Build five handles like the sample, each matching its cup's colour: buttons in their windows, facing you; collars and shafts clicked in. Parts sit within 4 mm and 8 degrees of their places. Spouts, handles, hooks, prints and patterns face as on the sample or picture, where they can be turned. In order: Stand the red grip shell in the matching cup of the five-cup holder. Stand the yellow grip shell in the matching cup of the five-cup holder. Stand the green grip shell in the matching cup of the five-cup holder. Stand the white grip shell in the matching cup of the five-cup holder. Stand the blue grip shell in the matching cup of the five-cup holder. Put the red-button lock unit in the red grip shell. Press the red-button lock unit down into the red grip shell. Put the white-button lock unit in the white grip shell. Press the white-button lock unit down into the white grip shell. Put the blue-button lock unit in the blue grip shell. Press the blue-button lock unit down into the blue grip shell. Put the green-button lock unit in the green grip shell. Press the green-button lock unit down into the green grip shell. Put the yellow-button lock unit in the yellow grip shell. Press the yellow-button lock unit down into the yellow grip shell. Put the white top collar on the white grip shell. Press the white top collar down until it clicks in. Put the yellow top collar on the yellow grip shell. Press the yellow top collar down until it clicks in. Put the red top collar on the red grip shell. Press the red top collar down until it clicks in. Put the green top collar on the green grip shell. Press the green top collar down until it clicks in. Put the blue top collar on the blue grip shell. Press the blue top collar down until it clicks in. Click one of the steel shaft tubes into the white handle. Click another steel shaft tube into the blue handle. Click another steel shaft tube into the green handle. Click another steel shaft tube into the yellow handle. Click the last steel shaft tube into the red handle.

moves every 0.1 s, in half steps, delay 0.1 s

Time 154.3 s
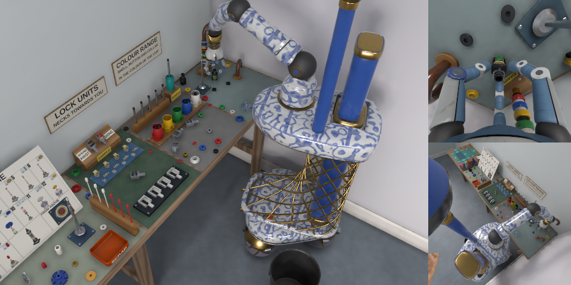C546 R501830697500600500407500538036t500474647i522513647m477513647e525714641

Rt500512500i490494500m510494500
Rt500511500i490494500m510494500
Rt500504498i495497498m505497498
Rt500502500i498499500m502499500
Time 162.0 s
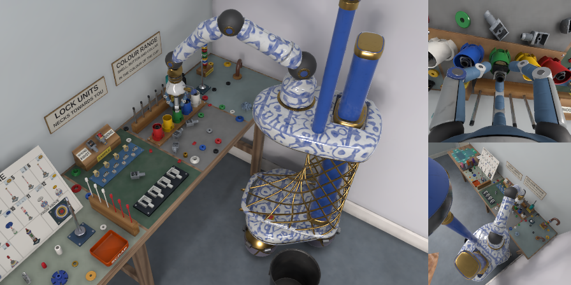C546 R458819616499600500418499443036t500474646i523513646m478513646e515702596

R502498500
R502496500
R500496500
hold
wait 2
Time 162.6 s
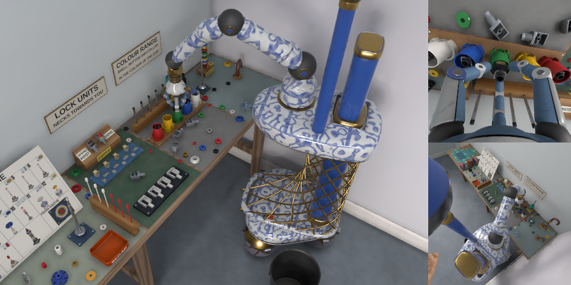C546 R458819616499600500418499443036t500474646i523513646m478513646e516701596

R500492500
R500482500
R500474500
R500472500
R498474500
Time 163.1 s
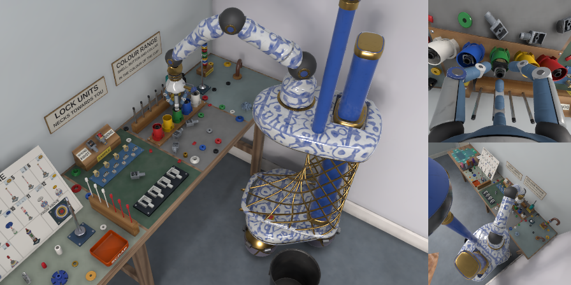C546 R458815616499600500418499443036t500474646i523513646m478513646e517700595

R498480500
R500488500
hold
hold
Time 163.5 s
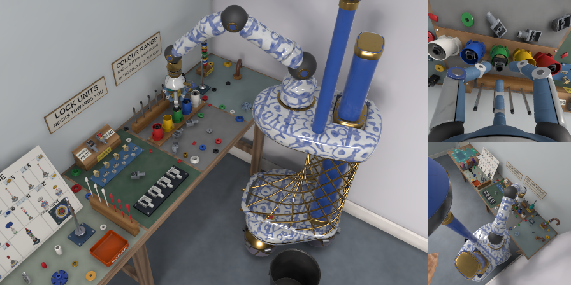C546 R458811616499600500418499443036t500474646i523513646m478513646e518697595

hold
Rt500504500i497498500m504498500
hold
Rt500504500i497498500m504498500
Rt500504500i497498500m504497500
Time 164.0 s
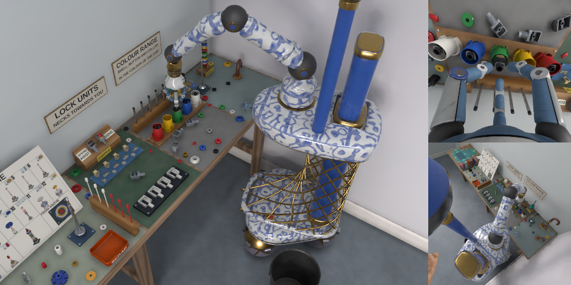C546 R458811616499600500418499443029t500478646i520512646m481511647e518697595

Rt500504500i497498500m504497500
Rt500504500i497498500m504497500
Rt500504500i496498500m504498500
Rt500504500m505498500
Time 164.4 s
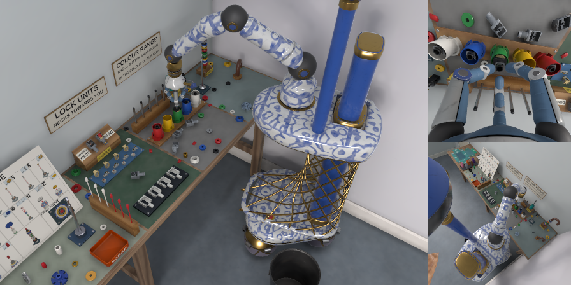C546 R458811616499600500418499443020t500483646i517510646m485508647e518697595

Rt500504500i496498500m505498500
Rt500504500i496498500m505497500
Rt500504500i496498500m505497500
Rt500504500i496498500m505497500
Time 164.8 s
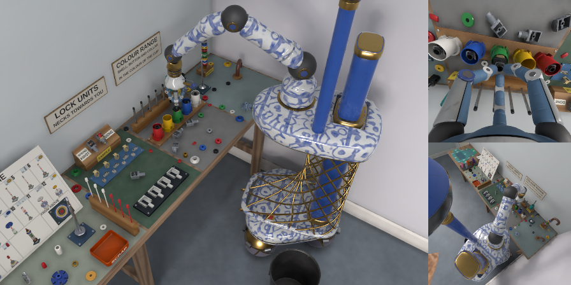C546 R458811616499600500418499443008t500488646i513507646m491505647e518697595

Rt500504500i496498500m505497499
Rt500504500i496498500
Rt500505500i496497500m503498500
Rt500505500i496497500
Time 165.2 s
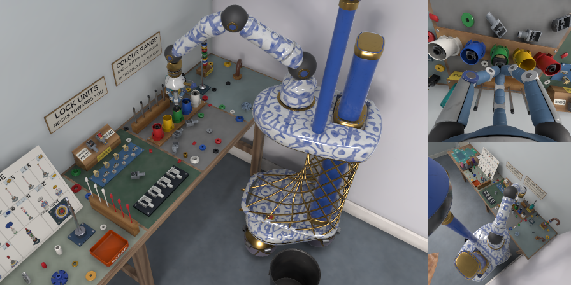C546 R458811616499600500418499443001t500492647i509505647m494504647e518697595

Ri495497499
Rt500504498i496498498m505496497
Rt500506497i495497497m506495496
Ri495497497
Rt500506497i494497497m507495496
R500502500
R498506500
R498510500m506496496
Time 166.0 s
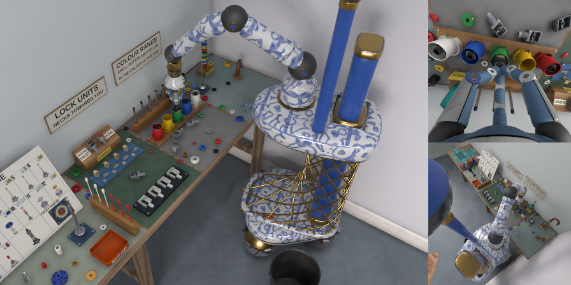C546 R458811616499600500418499443000t500493648i507504647m494504648e518697595

R498516500t500505497
R500520500
R500522500
R502520500
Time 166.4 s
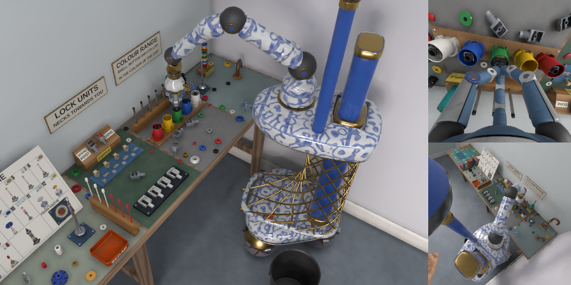C546 R458815616499600500418499443000t500493647i507504647m495504648e517700596

R500520500
R500518500
R500518500t500504498m506497497
R502516500
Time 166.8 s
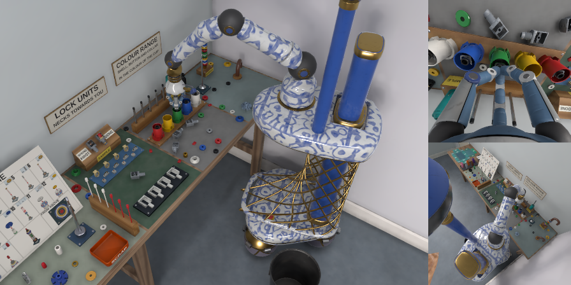C546 R458819617499600500418499443000t500493647i507504647m495504648e515702596

R500514500m505497497
R500512500m506496497
Rt500505497
Rm507496497
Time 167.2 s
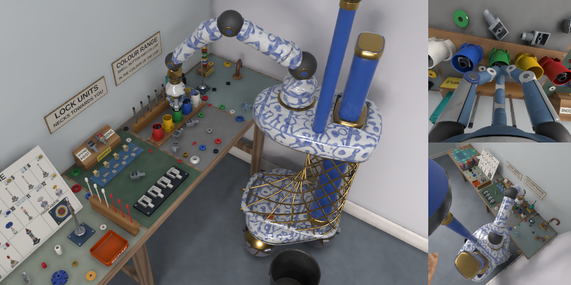C546 R458820616499600500418499443000t500493647i507504647m495504647e515703596

Rt500506498
Ri494497497m507496497
R500508502t500504498i496498497m505496497
R500498500t500495499i504503499m496502499
R500488500t500486500i512508500m486507500
R500482500t500486499i514509500m483509499
R506472509500498500500t500487499
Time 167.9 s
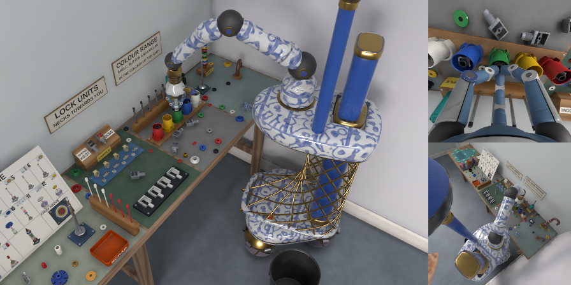C546 R458819616499600500418499443008t500487647i511506646m491506646e515702596

R511456522502492500500m492504500
R520450542502484501500t500496500
R532458564504476501500
R536470580504470499500
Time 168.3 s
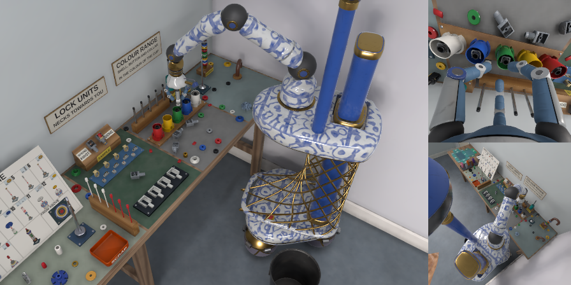C546 R460811621498600501421499438035t500474646i522513646m478513646e519696598

R536480588506466499500e520482540
R530488591506464501500e516490541
R524494593504466501500
R517498595504466501500
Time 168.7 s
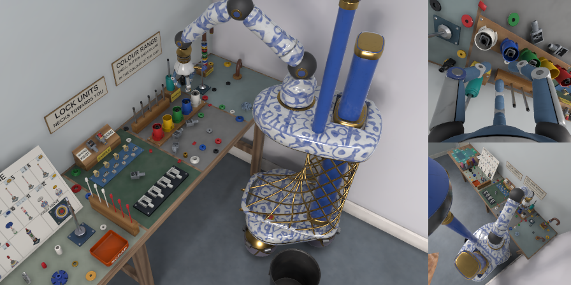C546 R468806642497600505442502419036t500474646i522513646m477513646e525692611

R506500595507464502500
R496502594507464504500
R490508595505464503500
R481514593505466503500
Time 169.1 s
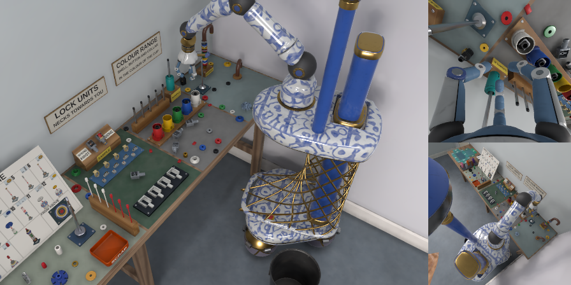C546 R469807663494600507465504406036t500474646i522513646m477513646e527696624

R476522590505468505500
R476530580503470505500
R477540567503476503500
R483544547503484503500
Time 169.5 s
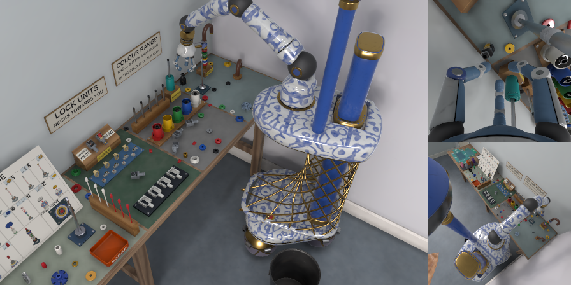C546 R465811680490599507486506401036t500474646i522513646m477513646e526705634

R489542523503490503500
R496530509
R499516502
R498508500
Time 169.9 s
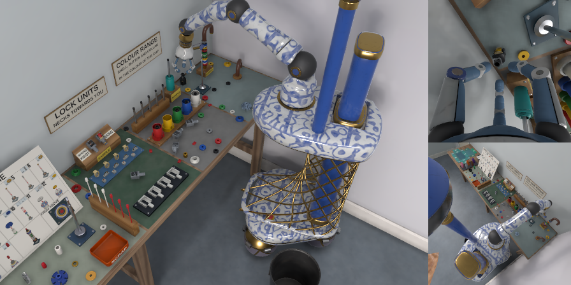C546 R462819687488599508495507400036t500474646i522513646m477513646e524715640

R500502500
hold
hold
hold
hold
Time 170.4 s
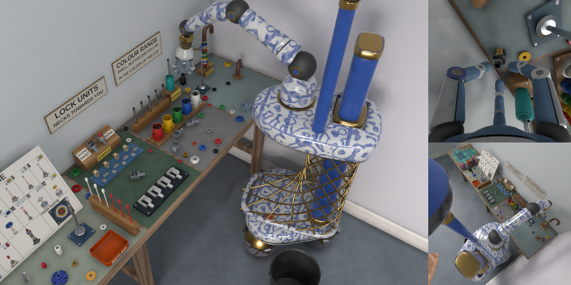C546 R462820687488599508494507400036t500474646i522513646m477513646e524715640

R497508503500504500500
R491518506500506500500
R491528506500508500500
R495530505500508500500
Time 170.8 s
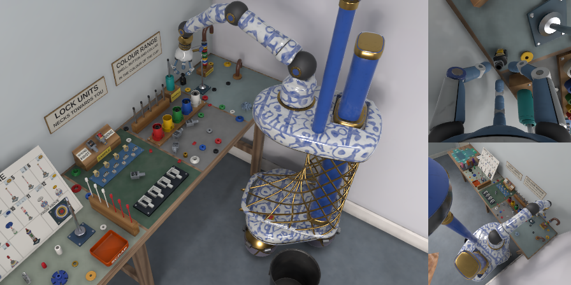C546 R461823688488599508491507401036t500474646i522513646m477513646e523717640

R499530502500506500500
R500528500
R500522500
R500512500
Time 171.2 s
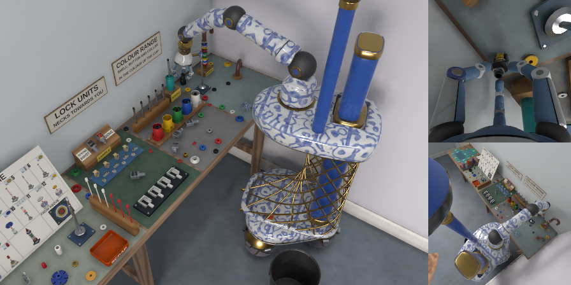C546 R461830688489599508488507401036t500474646i522513646m477513646e521723641

R500506500
hold
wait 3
Rt500505500i496497500m504498500
Rt500511500i491495500m509495500
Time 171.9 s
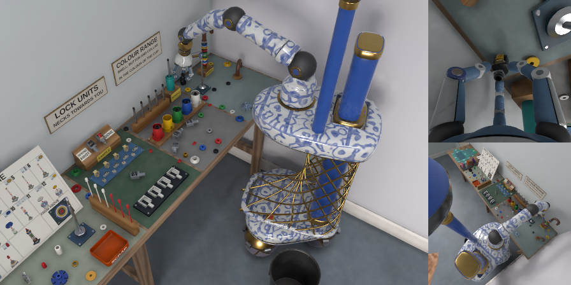C546 R461831688489599509488507401036t500474646i522513646m477513646e521724641

Rt500511500i490494500m510494500
Rt500502499i497498499m503498499
Rt500504498i493496497m507496497
Rt500506497i491495495m509495495
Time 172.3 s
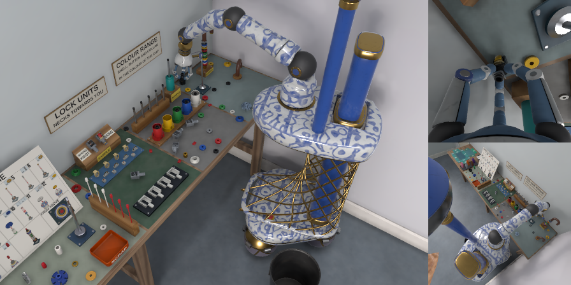C546 R461831688489599508488507401018t500483646i515508646m485508646e521724641

R500498500t500505499i494497498m505497498
R500494500t500504499i494497497m505497498
R500480500t500504499m505496498
R500460500t500504498
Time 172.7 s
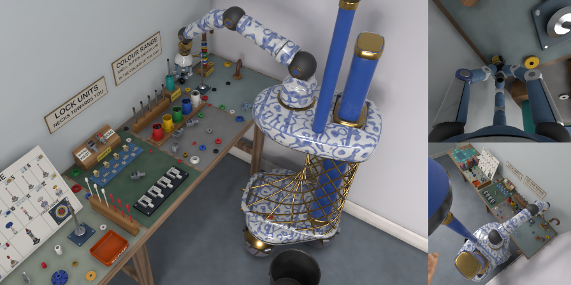C546 R461830688489599509488507401012t500485646i511507645m487508645e521724641

R504440493500502500500i497498499e506456484
R508422484500506498500e510440475
R515414470498510499500t500505498i496498498m505495497e516426465
R524416453498516499500i494497497m506494496e520420456
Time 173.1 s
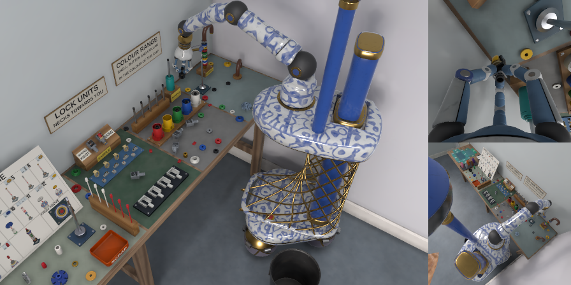C546 R462816686489599509485507401012t500486645i512506645m488507646e524710636

R532428435497524497500t500506497i493496496m507494495
R537442423497530497500t500507497m508494495
R537456415497534497500
R533470408495536495500m507494496
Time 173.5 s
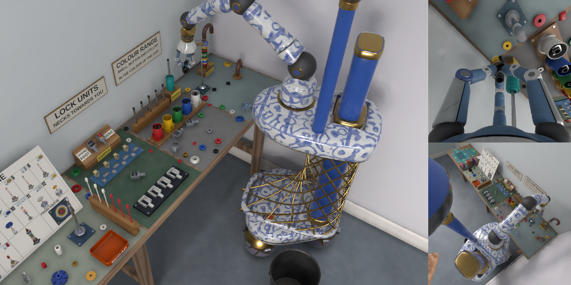C546 R469801671491599509467506406011t500486645i511506645m488507645e529693623

R528482403495538495500
R519490401495540495500
R509496399495540497500
R496500398495542497500
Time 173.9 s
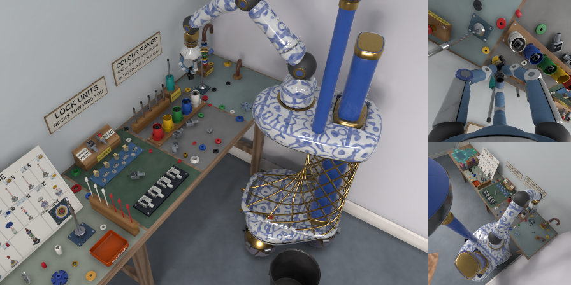C546 R474798653495600508444504417011t500486645i511506645m488507645e531687613

R482500399493542498500
R468500403493540498500
R459502407493540498500e475516446
R450506411494540499500
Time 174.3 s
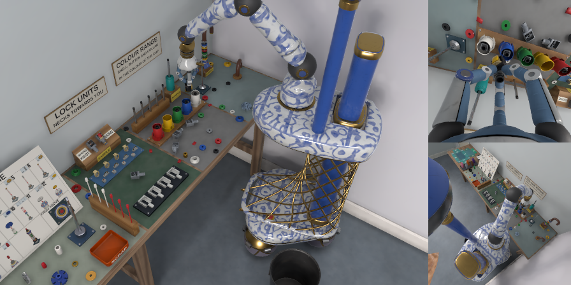C546 R469798629499600505419502441011t500486645i511506645m488507645e528687597

R441510417496538501500i493497497m507493496
R438514422496536501500
R440518428496532501500
R444526437496528501500
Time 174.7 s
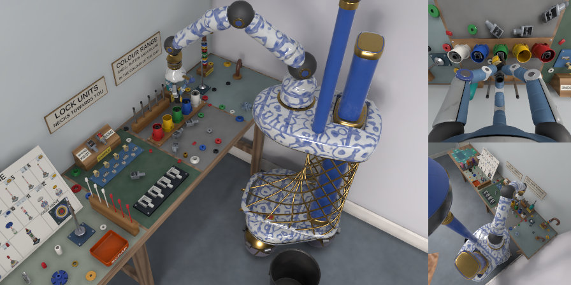C546 R458800613500600503407501463011t500486646i511506645m488507645e522692590

R456530455496522501500
R473532472497514503500
R487526487499506502500
R495516495t500506497i496498498m505494496
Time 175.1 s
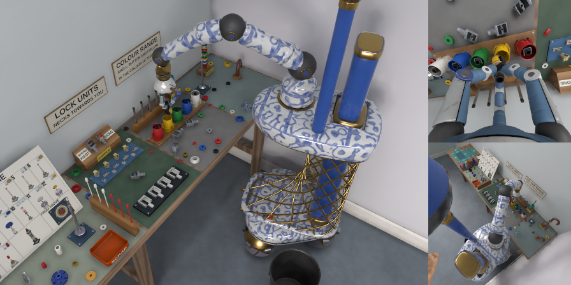C546 R448806602501600501402501479011t500486646i511506645m488507645e516701586

Rt500505498i498499499m504495497
R500502502
hold
hold
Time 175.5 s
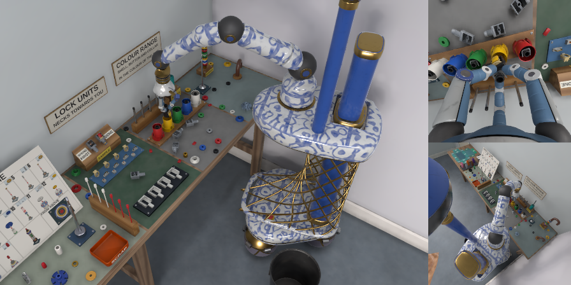C546 R448808602500600500402500480012t500486646i511506645m487506645e515703586

R500498500
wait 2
Rt500506497i496498498m505494497
hold
R502500500499512502500
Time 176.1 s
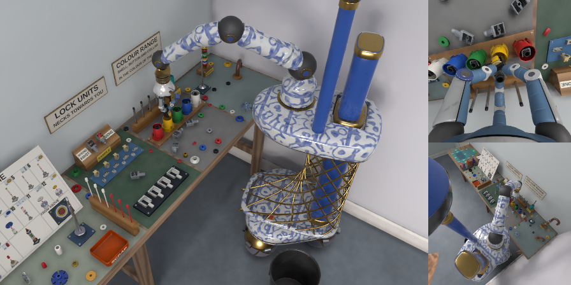C546 R448808602500600500402500480012t500486646i511506645m487506645e515703586

R502504501496534509500
R502506501497540511500
R502506501498530507500m506494496
R500506500499518504500t500507497i495497498
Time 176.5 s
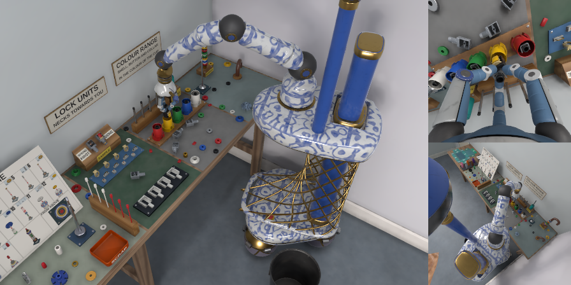C546 R448809602495600499400495499012t500486645i511507645m487506645e516701585

R500506500
hold
Rt500505498i498499499m504495498
hold
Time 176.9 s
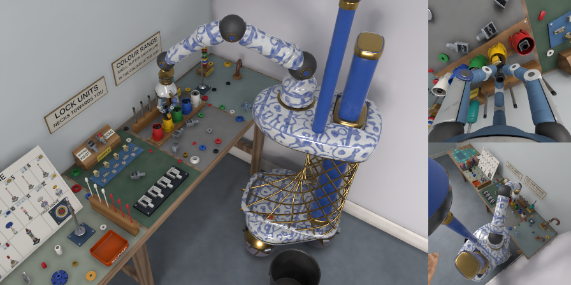C546 R448810602493600499400493507011t500486646i511506645m487506645e516701585

hold
Rm505495497
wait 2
R500500502
R500502502
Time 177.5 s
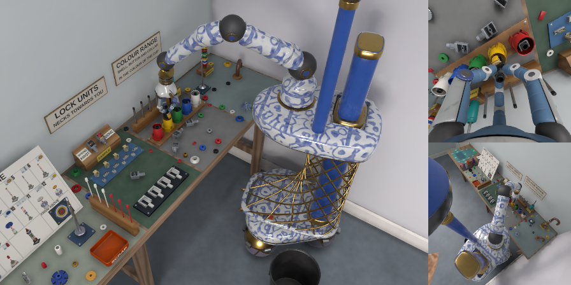C546 R448810602493600499400493507012t500486646i512507645m487506645e516701585

R500506500
R500506500
R500506500
R500506500
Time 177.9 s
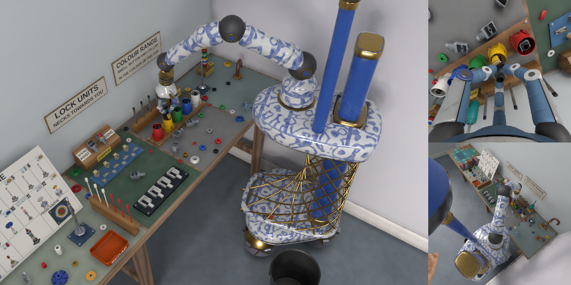C546 R448811602493600499400493507012t500486646i512507645m487506645e516701585

hold
hold
hold
R502508500
R502516500
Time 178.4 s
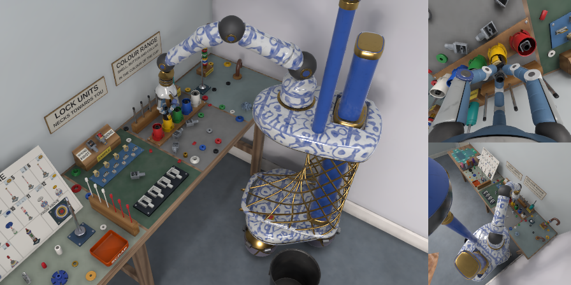C546 R448812602493600499400493507012t500486646i512507645m487506645e516702585

R500518500
R500518500
R500518500
R500518500
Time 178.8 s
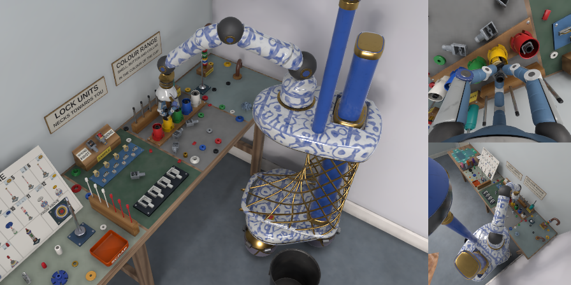C546 R448816602493600499400493507012t500486646i512507645m487506645e515704585

R500516500
R500512500
hold
hold
